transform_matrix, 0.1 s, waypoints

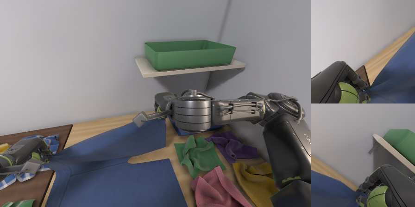R 439 -125 1025, 38 0 -92, 92 0 38, 0, tips 17 39 124, 22 53 126, 4 52 125, -12 47 122, -28 49 109. L 442 286 915, 29 -1 -96, -96 1 -29, 1, tips 15 -35 125, 22 -52 126, 3 -51 126, -13 -47 122, -27 -49 109. Base. Head -15 35. Camera 107 -22 1319, 79 -21 -57, -26 -97 0
right matrix: -0.001 0.925 0.381 0.439 1.000 0.001 0.000 -0.125 0.000 0.381 -0.925 1.025; gripper: 0.000; thumb: 0.017 0.039 0.124; index: 0.022 0.053 0.126; middle: 0.004 0.052 0.125; ring: -0.012 0.047 0.122; little: -0.028 0.049 0.109
left matrix: -0.011 -0.958 0.286 0.442 -1.000 0.009 -0.008 0.286 0.005 -0.286 -0.958 0.915; gripper: 0.001; thumb: 0.015 -0.035 0.125; index: 0.022 -0.052 0.126; middle: 0.003 -0.051 0.126; ring: -0.013 -0.047 0.122; little: -0.027 -0.049 0.109
base: 0.000 0.000 0.000
head: -0.261 0.610

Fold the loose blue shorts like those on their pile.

right matrix: -0.001 0.927 0.375 0.446 1.000 0.000 0.003 -0.126 0.003 0.375 -0.927 1.026; thumb: 0.019 0.068 0.110; index: 0.019 0.034 0.118; middle: 0.005 0.043 0.121; ring: -0.012 0.048 0.122
left matrix: -0.011 -0.959 0.282 0.450 -1.000 0.009 -0.010 0.285 0.007 -0.283 -0.959 0.915; gripper: 0.000; thumb: 0.019 -0.068 0.110; index: 0.019 -0.032 0.118; middle: 0.005 -0.042 0.121; ring: -0.012 -0.048 0.122; little: -0.028 -0.049 0.109
base: -0.006 0.002 0.000
head: -0.248 0.608
